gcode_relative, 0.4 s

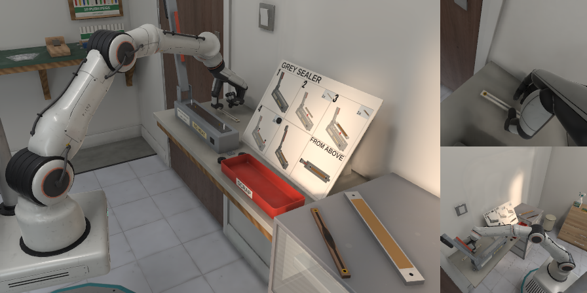R 672 493 19, -11 4 -99, 96 26 -10, 11, tips 24 43 155, 24 90 157, 9 61 105, -14 57 93, -31 55 84. Base. Camera 255 -848 592, 25 85 -47, 96 -28 0

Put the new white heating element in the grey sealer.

G91 G1 X-3.3 Y-2.3 Z-15.2 A0.4 B-0.3 C0.0 S11.4
